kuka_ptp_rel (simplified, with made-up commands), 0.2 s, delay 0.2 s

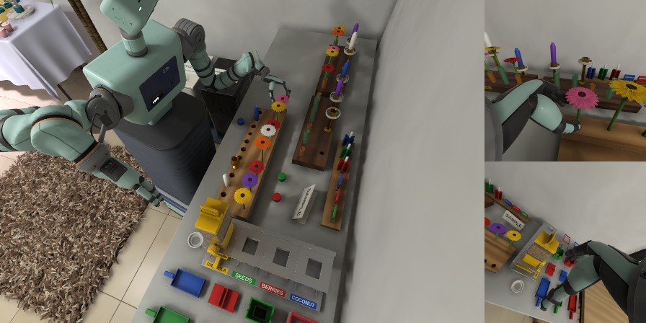R joints 44 126 -11 114 137 -75 51, 429 -366 392, -2 5 -100, 100 -2 -2, 81, tips 13 -10 103, 18 89 104, 3 90 105. L joints 5 12 20 138 53 -93 83, 452 301 114, 47 -54 -69, -76 -65 0, 41, tips 12 -13 105, 18 -67 105, 3 -66 105. Torso joints 192. Base. Camera 793 -448 898, -34 43 -84, 85 53 -7

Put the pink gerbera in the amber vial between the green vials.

R: PTP_REL {A1 -0.07, A2 -0.08, A3 -0.09, A4 0.09, A5 -0.17, A6 0.13, A7 0.03}
L: PTP_REL {A1 -0.10, A2 0.59, A3 -1.72, A4 -0.96, A5 -1.95, A6 1.16, A7 1.15}
L: GRIP(30.3)
L: SET_thumb({thumb_x 0.0, thumb_y -4.1, thumb_z 0.0})
L: SET_index({index_x 0.0, index_y 3.6, index_z 0.0})
L: SET_middle({middle_x 0.0, middle_y 3.5, middle_z 0.0})
